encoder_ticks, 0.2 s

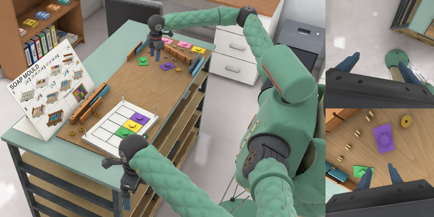R joints 101 68 -99 104 -85 90 -14, 737 -467 79, 0 1 -100, -77 64 0, 45. L joints 24 116 -8 128 119 -88 30, 466 508 264, 0 0 -100, 0 -100 0, 110. Torso joints 515. Base. Camera 202 1159 1289, 20 -70 -68, -95 -32 5
3200,2821,921,3231,1076,3071,1883,45,2317,3363,1953,3503,3400,1042,2393,110,515,0,0,2048

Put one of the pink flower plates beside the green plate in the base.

3206,2853,913,3179,1066,3077,1771,45,2316,3363,1953,3503,3399,1043,2393,110,515,0,0,2048
